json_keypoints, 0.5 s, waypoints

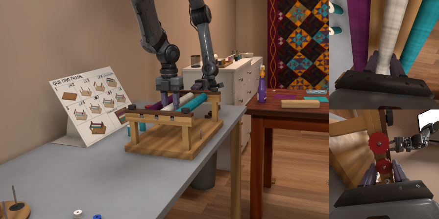R 24 -61 940, 52 86 0, 0 1 100, 46. L 161 166 942, 0 1 -100, -86 52 0, 35. Base. Camera 293 1357 1262, -9 -96 -26, -99 11 -6
{"right": {"points": [-38.3, -163.9, 940.7, 23.7, -61.3, 907.4, 23.4, -60.9, 973.1]}, "left": {"points": [160.5, 164.7, 1062.3, 137.2, 179.8, 942.4, 184.4, 151.5, 942.2]}, "base": [0.0, 0.0, 0.000]}

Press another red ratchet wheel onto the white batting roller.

{"right": {"points": [-38.3, -163.3, 940.5, 24.0, -60.8, 900.3, 23.7, -60.4, 980.1]}, "left": {"points": [161.2, 165.3, 1062.3, 131.7, 183.3, 942.5, 190.0, 148.2, 942.1]}}
